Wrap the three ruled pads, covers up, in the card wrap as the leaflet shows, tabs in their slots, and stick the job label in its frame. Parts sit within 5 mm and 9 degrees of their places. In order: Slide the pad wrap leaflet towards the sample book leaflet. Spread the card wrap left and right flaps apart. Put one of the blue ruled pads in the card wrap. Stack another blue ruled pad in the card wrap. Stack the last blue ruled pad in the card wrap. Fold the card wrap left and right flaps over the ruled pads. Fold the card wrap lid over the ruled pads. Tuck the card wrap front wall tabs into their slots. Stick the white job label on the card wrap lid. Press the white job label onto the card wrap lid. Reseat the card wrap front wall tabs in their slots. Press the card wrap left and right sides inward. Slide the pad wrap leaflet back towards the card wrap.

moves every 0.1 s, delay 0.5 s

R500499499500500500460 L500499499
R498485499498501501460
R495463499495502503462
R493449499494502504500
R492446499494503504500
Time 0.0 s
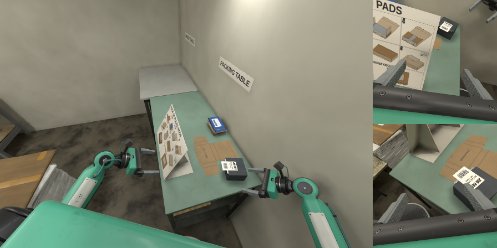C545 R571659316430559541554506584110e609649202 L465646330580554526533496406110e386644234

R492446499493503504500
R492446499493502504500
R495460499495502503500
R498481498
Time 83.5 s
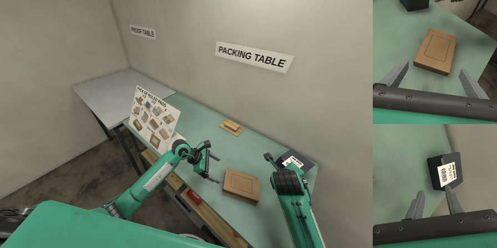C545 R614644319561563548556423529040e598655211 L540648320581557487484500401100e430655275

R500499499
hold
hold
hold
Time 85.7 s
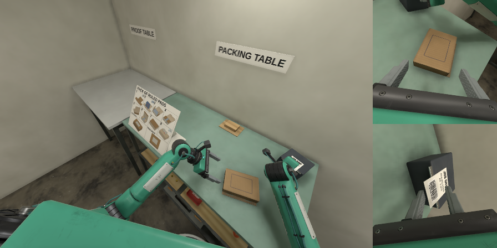C545 R630653331574553542546415526040e598655219 L540648320581557487484500401100e430655274

hold
hold
R499500499
R499497499
R501493500
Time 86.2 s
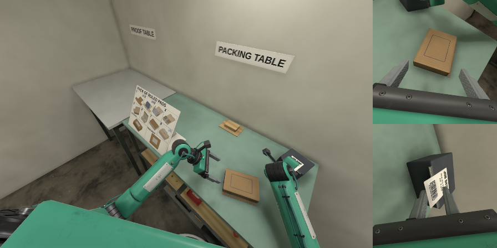C545 R630653331574553542546415526019e597655219 L540648320581557487484500401100e430655274

R503484501
R505476502
R502469502e508496516
R499464500e509495518
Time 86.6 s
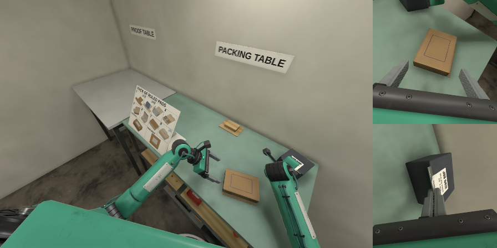C545 R630653331574552543546415526000e598655219 L540648320581557487484500401100e430655274

R497461498e507496519
R495465497500499500500e505496517
R491479497499492500500e507497502
R486493498499485500500e510497486
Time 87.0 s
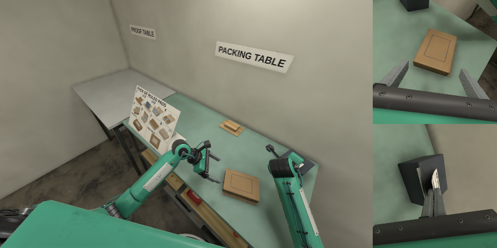C545 R632647332574553542546415526000e598655222 L540648320581557487484500401100e430655274

R483500497499482500500e512496478
R483501497499482500500e514495477
R483502498499482500500e515494477
R482502498499481500500
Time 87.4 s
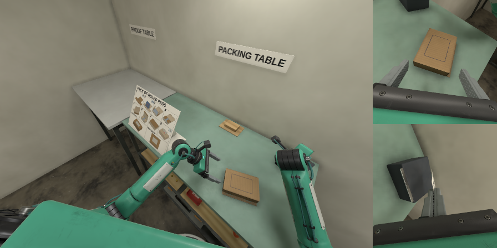C545 R630630331573553544545415527000e602653229 L540647320581557486484500401100e430655274

R482501497499481500500
R482501496499482500500
R482501496499482500500e520486481
R482501497499481500500
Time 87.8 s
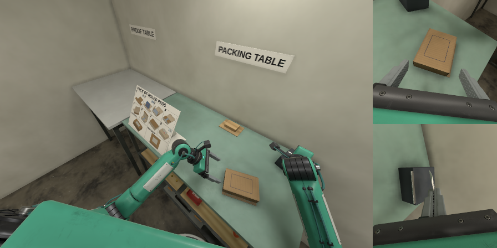C545 R623631331559554560536416540000e607651221 L540647320581557487484500401100e430655275

R482501496499481500500
R482501496498482500500
R481501496498482500500
R481500495499481500500e525477488
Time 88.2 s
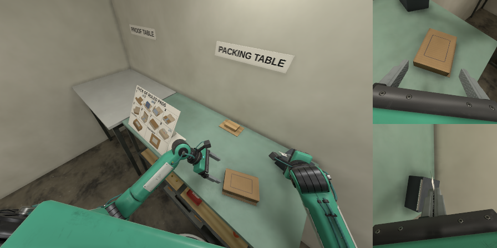C545 R616632329540555573523417550000e613647211 L540647320581557486484500401100e430655275

R481501494499481500500e526474488
R481501495499482500500e525474492
R481501495499482501500e524474495
R481501494499481501500
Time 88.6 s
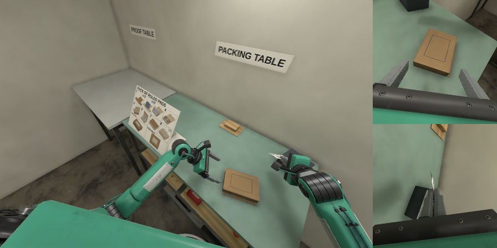C545 R608633328519557580508418556000e622640203 L540647320581557487484500401100e430655275

R481501494499481500500
R482501494498482500500
R482501493498482500500
R481500493499481500500
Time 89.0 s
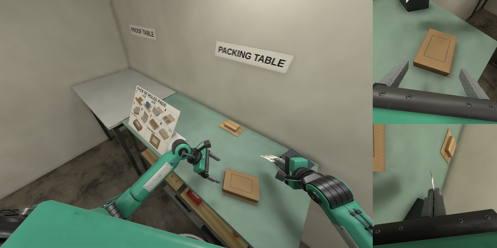C545 R600634326496558581491419558000e633630199 L540648320581557487484500401100e430655275

R481501493499481500500
R482501493499481500500
R481501492499481500500
R481500492498481500500
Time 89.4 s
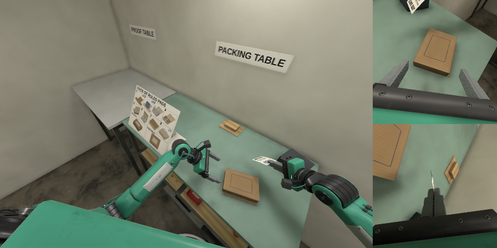C545 R592635324474560576476420555000e643618198 L540647320581557487484500401100e430655275

R482501492498482500500
R482501491499482500500
R483502491499481500500
R484502492498481500500
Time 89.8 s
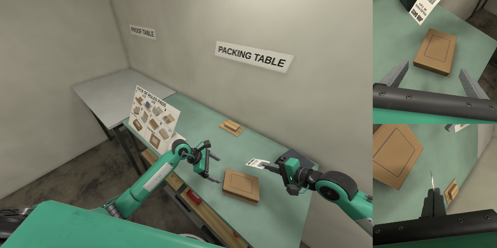C545 R585636321454561564461421547000e650607201 L540647320581557487484500401100e430655275

R485502492498481500500
R486505492499482500500
R488518493499488500500
R489528495499493500500
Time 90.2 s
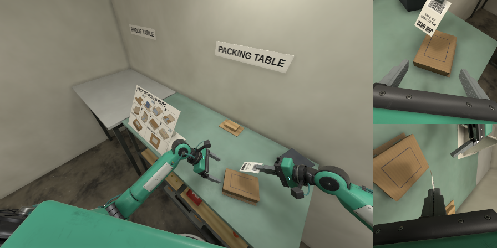C545 R578637318441563550450422538000e652605206 L540647320581557487484500401100e430655275

R493520496
R497506498
hold
R499499499
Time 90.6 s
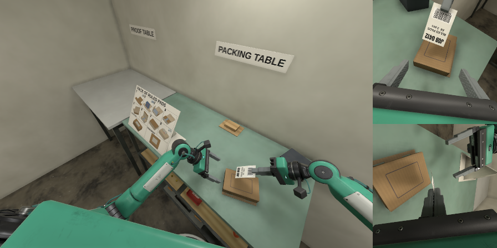C545 R572639314428564529441423523000e650610213 L540647320581557487484500401100e430655274

R499500499
R499507497500499499500
R499514496
R499513497
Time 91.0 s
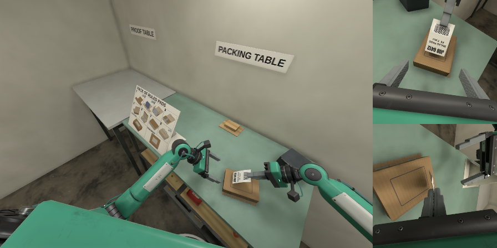C545 R569646313427564525440423521000e647614214 L540647320581557487484500401100e430655274

R500509498
R503509497500500499500
R507511496
R509513496
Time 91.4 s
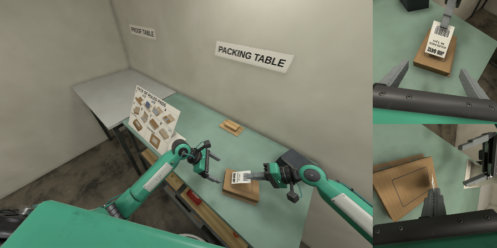C545 R570649313428564525439423521000e647615214 L540647320581557487484500401100e430655274

R508515497
R504515497
R501513498
R500507499
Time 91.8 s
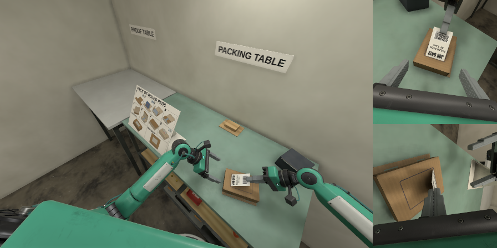C545 R571654312428565525439424521000e647616213 L540647320581557487484500401100e430655274

hold
R499499499
hold
R499499499500500500514
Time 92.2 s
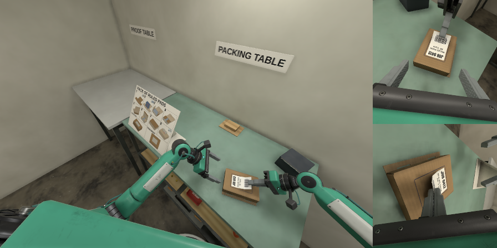C545 R574660311428565525439424521000e646616210 L540647320581557487484500401100e430655275

R499499499500500500512
R498499499
hold
hold
